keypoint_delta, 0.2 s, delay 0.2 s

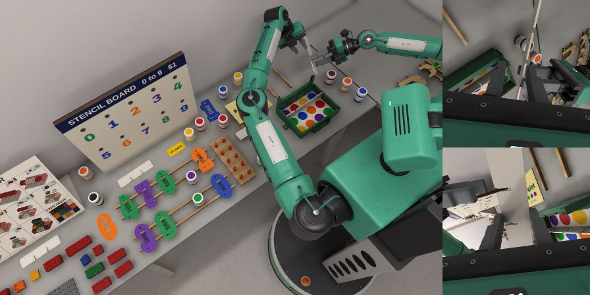R 325 1039 911, -89 44 -8, 44 90 3, 39. L 264 1002 949, 56 83 4, 82 -57 6, 30. Base. Camera 1221, -6 89 45, 100 7 0

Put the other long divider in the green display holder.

R500500500501504499497495499 L518498503500498500500499500 B500500500
